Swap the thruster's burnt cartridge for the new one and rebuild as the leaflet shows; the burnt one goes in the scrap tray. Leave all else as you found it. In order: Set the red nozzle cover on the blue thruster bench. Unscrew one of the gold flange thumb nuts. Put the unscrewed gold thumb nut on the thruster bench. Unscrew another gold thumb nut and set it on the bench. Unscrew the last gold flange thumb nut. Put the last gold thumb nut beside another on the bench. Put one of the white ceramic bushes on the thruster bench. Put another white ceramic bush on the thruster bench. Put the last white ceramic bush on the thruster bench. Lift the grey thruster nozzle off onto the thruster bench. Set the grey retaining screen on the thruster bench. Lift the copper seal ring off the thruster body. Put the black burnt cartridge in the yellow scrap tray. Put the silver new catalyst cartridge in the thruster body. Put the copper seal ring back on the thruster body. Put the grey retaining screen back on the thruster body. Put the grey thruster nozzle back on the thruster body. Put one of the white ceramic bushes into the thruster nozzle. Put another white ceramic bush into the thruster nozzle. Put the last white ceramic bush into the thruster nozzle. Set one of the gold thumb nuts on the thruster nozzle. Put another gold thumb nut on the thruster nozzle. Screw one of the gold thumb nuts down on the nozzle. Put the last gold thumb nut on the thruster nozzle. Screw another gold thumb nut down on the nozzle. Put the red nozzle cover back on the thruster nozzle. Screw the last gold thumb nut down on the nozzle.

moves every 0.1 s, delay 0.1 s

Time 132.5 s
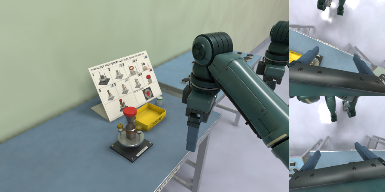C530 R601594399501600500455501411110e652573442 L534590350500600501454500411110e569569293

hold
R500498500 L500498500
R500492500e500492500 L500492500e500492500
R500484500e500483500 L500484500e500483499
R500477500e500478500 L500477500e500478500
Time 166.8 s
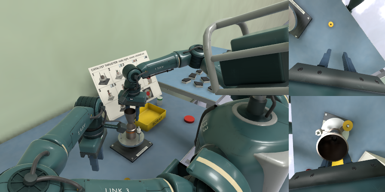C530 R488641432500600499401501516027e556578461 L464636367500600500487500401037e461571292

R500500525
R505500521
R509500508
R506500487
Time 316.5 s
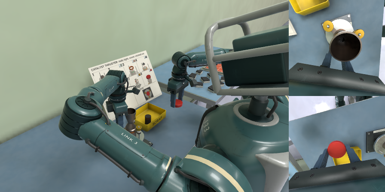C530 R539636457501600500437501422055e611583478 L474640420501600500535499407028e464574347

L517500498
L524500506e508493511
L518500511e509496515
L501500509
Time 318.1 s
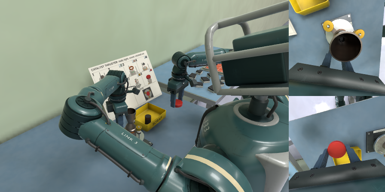C530 R539636457501600500437501422055e611583478 L474640420500600500535500406028e464574347

L517500498
L524500506
L518500511
L502500509
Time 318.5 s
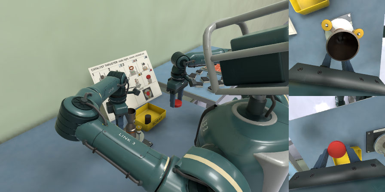C530 R539636458501600500437500422055e611583478 L478640421499600501536501407027e465574348

L483500502
L476500494
L482500490e494497485
L499500491e498493490
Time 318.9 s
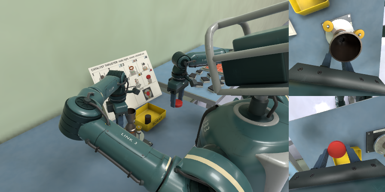C530 R539636457501600500437501422055e611583478 L474640420500600500536500407028e464575347

L517500498
L523500506
L517500511
L502500509
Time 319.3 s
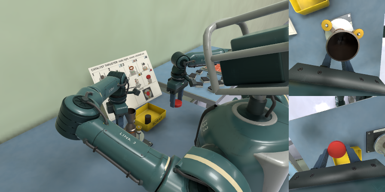C530 R539636458501600500437501422055e611583478 L476640420499600501536501407028e464573346

L483500502
L475500494
L482500490
L499500491
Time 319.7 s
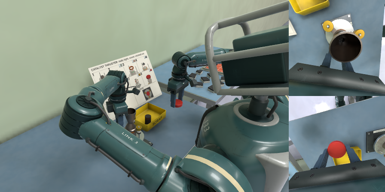C530 R539636457501600500437501422055e611583478 L472640420500600500536500407027e463574345

L517500498
L523500506
L518500511
L502500509
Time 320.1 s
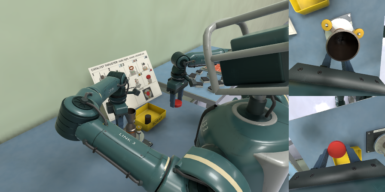C530 R539636458501600500437501422055e611583478 L476640420499600501536501407028e464573346

L483500502
L476500494
L482500490
L499500491
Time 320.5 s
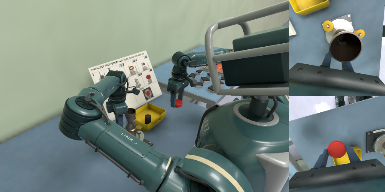C530 R539636457501600500437501422055e611583478 L472640420500600500536500407027e463575345

L517500498
L523499507
L518499511
L502500509e506499511
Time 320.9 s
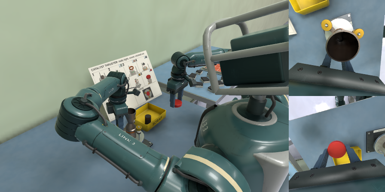C530 R539636458501600500437501422055e611583478 L476640420499600501536501407028e464574346

L483501502
L475500494
L482500490
L499500491
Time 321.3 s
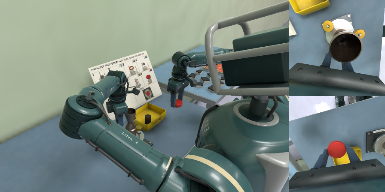C530 R539636457501600500437501422055e611583478 L474640420500600500536500407028e464574347

L517500498
L523500507
L518500511
L502500509
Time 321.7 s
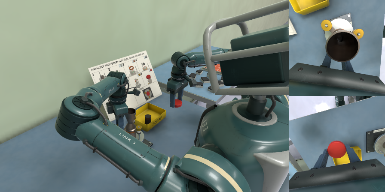C530 R539636458501600500437501422055e611583478 L476640420499600501536501407028e464573346

L483500502
L475500496
L478500497
hold
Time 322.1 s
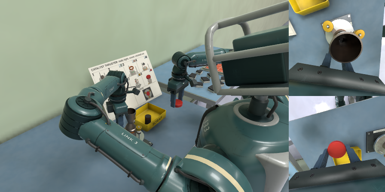C530 R539636457501600500437501422055e611583478 L474640420501600500536499407028e464575347

hold
hold
hold
hold
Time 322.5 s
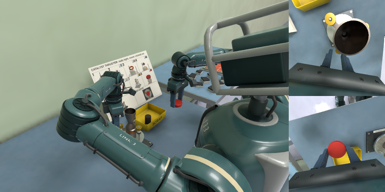C530 R539636457501600500437501422055e611583478 L471640420500600500535500406028e463575346

R499500501
hold
hold
R500501501 L502500496
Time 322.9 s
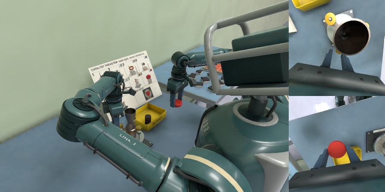C530 R539636457501600500437501422055e611583478 L471640420500600500535500406028e463575346

L507500492
L516500496
L523499505
L520500510
